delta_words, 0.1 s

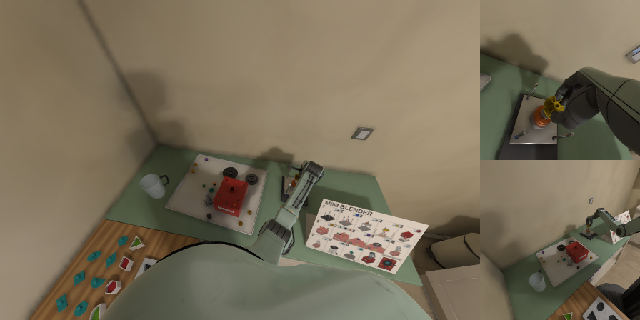R 368 795 555, -1 100 4, 51 -3 86, 27, tips 20 33 148, 31 81 151, 7 76 147, -13 52 67. Base. Head -29 49. Camera 953, 0 76 65, 100 0 0

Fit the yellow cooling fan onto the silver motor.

R left 1 down 11 tipaway 0 close 15t503528491i499483495m500492497r500500500 B500500500
